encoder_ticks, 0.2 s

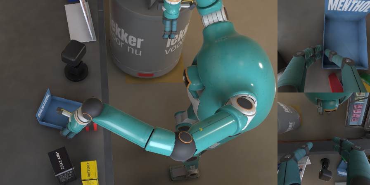R joints 160 52 -89 85 146 -107 -17, 302 -46 256, 0 0 -100, 0 100 0, 53, tips 0 -39 146, 12 31 147, -12 31 147. L joints 117 60 -90 68 -76 66 -77, 682 220 27, 44 -16 -88, -34 -94 0, 4, tips 0 10 145, 12 -11 146, -12 -11 146. Torso joints 460. Camera 543 754 1163, -11 -51 -86, -99 10 7
3872,2643,1033,3018,3707,832,1851,53,0,-39,146,12,31,147,-12,31,147,3376,2732,1022,2821,1185,2800,1169,4,0,10,145,12,-11,146,-12,-11,146,460

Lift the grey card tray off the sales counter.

3836,2636,1075,3009,3669,839,1814,44,0,-32,145,12,24,146,-12,24,146,3374,2730,1022,2819,1186,2799,1168,0,0,6,145,12,-7,146,-12,-7,146,461
